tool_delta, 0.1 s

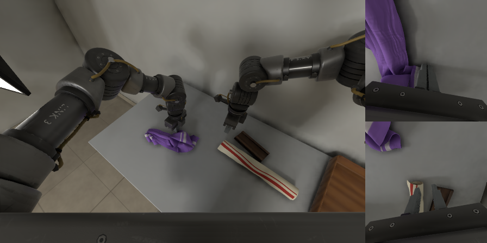R 205 560 372, 0 100 0, 46 0 89, 26. L -32 656 425, 0 100 0, 60 0 80, 1. Base. Head 0 54. Camera 671, 0 81 59, 100 0 0

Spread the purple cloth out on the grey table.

R500501500500500500500 L503499485500500497499 B500500500 E500499
